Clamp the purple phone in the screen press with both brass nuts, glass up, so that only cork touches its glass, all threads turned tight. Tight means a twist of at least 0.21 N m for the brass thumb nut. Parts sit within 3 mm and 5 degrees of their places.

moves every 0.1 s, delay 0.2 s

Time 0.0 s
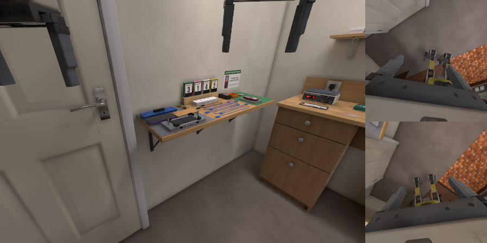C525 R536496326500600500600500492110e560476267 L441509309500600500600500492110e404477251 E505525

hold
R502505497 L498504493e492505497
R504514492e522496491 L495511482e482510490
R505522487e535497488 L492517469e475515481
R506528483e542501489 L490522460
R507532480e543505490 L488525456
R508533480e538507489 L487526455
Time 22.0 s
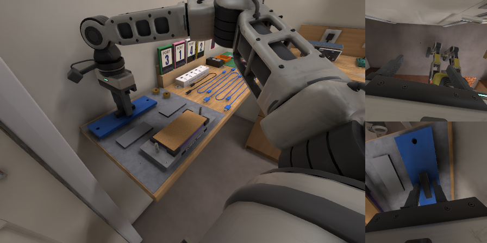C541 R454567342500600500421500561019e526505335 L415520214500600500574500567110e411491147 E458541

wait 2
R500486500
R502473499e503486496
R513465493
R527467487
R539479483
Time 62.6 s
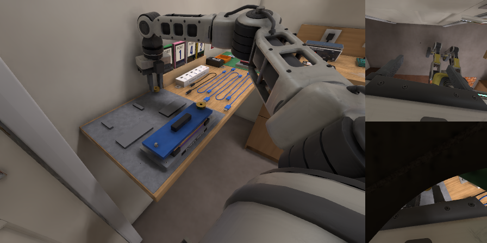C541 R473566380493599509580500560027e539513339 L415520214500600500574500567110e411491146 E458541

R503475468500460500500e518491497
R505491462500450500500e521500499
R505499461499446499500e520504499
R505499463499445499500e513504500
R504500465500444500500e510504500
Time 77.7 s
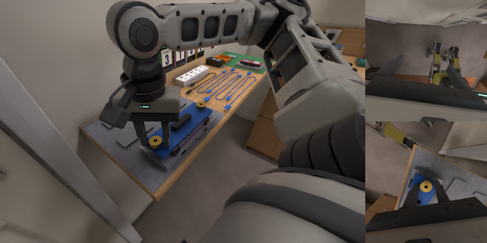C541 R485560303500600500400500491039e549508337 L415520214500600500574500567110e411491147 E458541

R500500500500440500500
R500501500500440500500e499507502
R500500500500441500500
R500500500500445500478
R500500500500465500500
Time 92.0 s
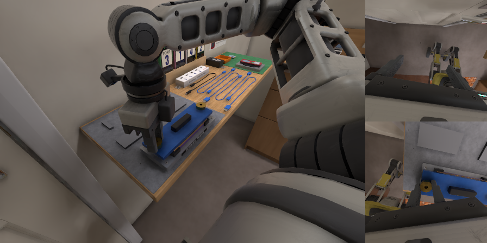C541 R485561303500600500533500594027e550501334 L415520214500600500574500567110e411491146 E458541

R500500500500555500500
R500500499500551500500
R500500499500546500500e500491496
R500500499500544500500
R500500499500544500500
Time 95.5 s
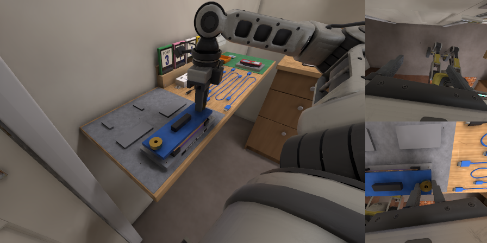C541 R514561340500600499546501589028e584519326 L415520214500600500574500567110e411491147 E458541

R500501500500515500500
R500501500500531500500
R500501500500537500500e500497499
R499501500500537500500
R499501500500537500500
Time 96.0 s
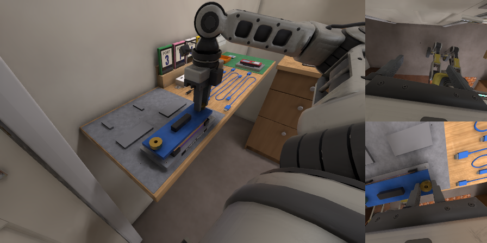C541 R514561340500600500569500573028e584519326 L415520214500600500574500567110e411491147 E458541

R500501500500535500500
R500501500500523500500
hold
hold
hold
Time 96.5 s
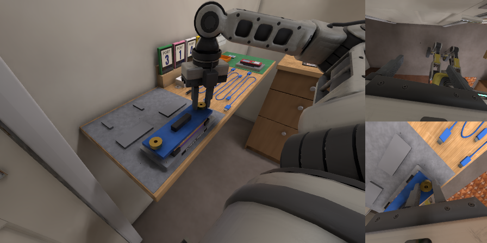C541 R514561340500600500596500529029e584518326 L415520214500600500574500567110e411491147 E458541

R500500500500516500500
R500500500500528500500
R500500500500521500500
R500500500500508500500
hold
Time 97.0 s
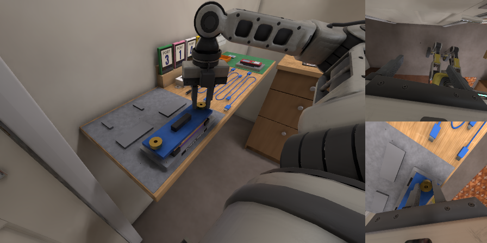C541 R514561340500600500600500505029e584518326 L415520214500600500574500567110e411491147 E458541

hold
R500500501500511500500
R500500501500522500500
R500500500500526500500
R500500500500524500500
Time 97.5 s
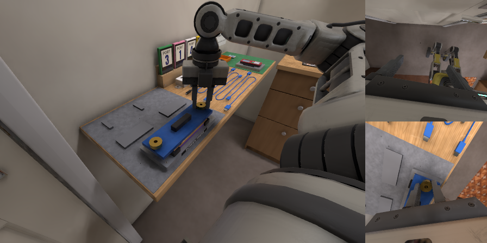C541 R514561340500600500600500491028e584518326 L415520214500600500574500567110e411491147 E458541

R500500499500516500500e500496499
hold
hold
hold
R500500500499512500500
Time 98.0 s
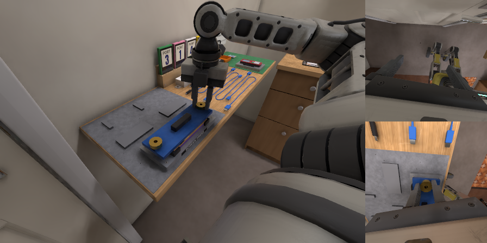C541 R514561340500600500594500465028e584517325 L415520214500600500574500567110e411491147 E458541

R500500500499523500500
R500500500500527500500
R500500500500525500500
R500500500500516500500
R500500500500507500500
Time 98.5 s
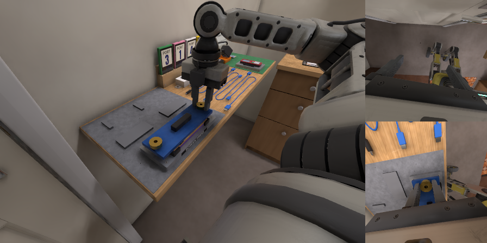C541 R514561340500600500580500440030e584518326 L415520214500600500574500567110e412491147 E458541

hold
hold
R500500500500511500500
R500500500500522500500
R500500500500526500500
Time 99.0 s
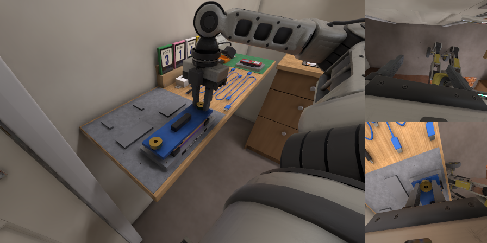C541 R514561340500600500572500431029e584518326 L415520214500600500574500567110e411491147 E458541

R500500500500524500500
R500500500500515500500
hold
hold
R501500500500512500500
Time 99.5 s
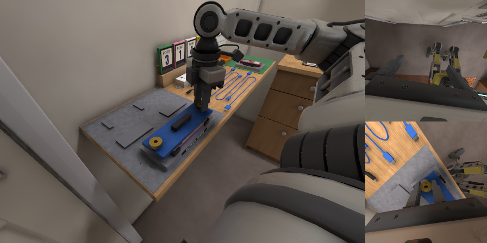C541 R514561340500600500544500410028e584518326 L415520214500600500574500567110e412491147 E458541

R501500500500523500500
R500500500500527500500
R500500500500526499500e500497500
R500500500500517499500
hold
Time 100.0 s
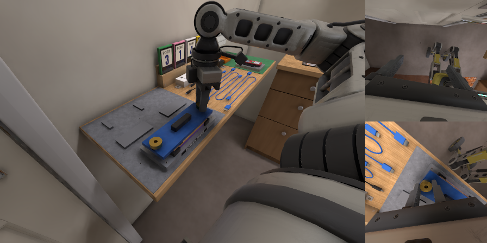C541 R514561340500600500515500401030e584518326 L415520214500600500574500567110e411491147 E458541

hold
R500500500500501500518
hold
hold
hold
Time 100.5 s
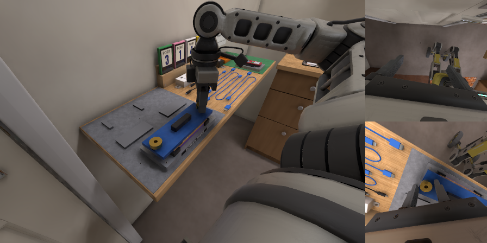C541 R514561340500600500505500400047e584517326 L415520214500600500574500567110e411491147 E458541

R500498500
R500489500
R501478499
R504467497
R507460494
R512459490
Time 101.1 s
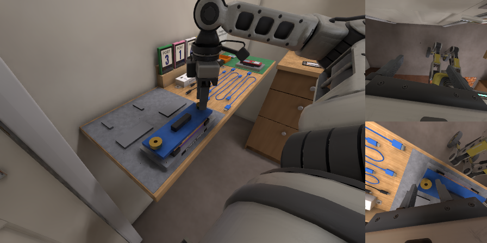C541 R514556340500600500505500400047e583516326 L415520214500600500574500567110e411491147 E458541

R516462487e506493494
R515470489e506493494
R510479492e505493495
R505490496
hold
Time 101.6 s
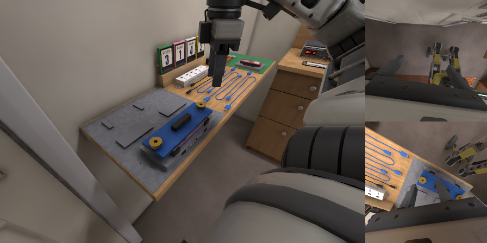C541 R521536335500600500505500400047e585512324 L415520214500600500574500567110e411491147 E458541

hold
hold
hold
hold
hold
